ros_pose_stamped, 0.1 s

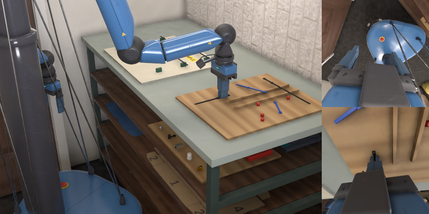R 363 -511 802, 0 0 -100, -43 -90 0, 4. L 150 216 628, 0 0 -100, 0 -100 0, 94. Base. Camera -894 -1244 1508, 69 56 -46, 62 -79 -4
right_pose: {position: {x: 0.3626, y: -0.5114, z: 0.8016}, orientation: {x: -0.976, y: 0.219, z: -0.002, w: 0.001}}
right_gripper: {position: 0.0040}
left_pose: {position: {x: 0.1504, y: 0.2158, z: 0.6285}, orientation: {x: -1.000, y: 0.000, z: 0.000, w: 0.000}}
left_gripper: {position: 0.0940}
base: {forward: 0.0000, left: 0.0000, turn_left: 0.000}

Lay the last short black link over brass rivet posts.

right_pose: {position: {x: 0.3626, y: -0.5114, z: 0.8084}, orientation: {x: -0.976, y: 0.219, z: -0.002, w: 0.000}}
right_gripper: {position: 0.0004}
left_pose: {position: {x: 0.1504, y: 0.2157, z: 0.6285}, orientation: {x: -1.000, y: 0.000, z: 0.000, w: 0.000}}
base: {forward: 0.0001, left: 0.0001, turn_left: 0.000}
